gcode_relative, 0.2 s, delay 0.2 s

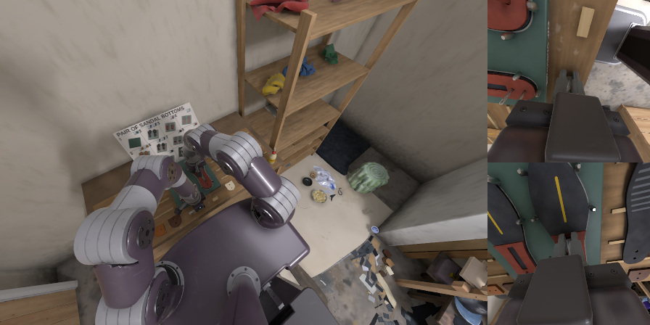R 504 -60 51, 7 0 -100, 1 -100 0, 11. L 322 30 31, 0 0 -100, -100 0 0, 11. Base. Camera -5 -21 902, 41 -29 -86, -56 -83 1

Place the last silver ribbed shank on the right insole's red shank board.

T1 G91 G1 X-0.6 Y0.1 Z1.3 A0.0 B0.0 C0.0 S21.1
T2 G91 G1 X0.0 Y0.0 Z0.0 A0.0 B0.0 C0.0 S0.5
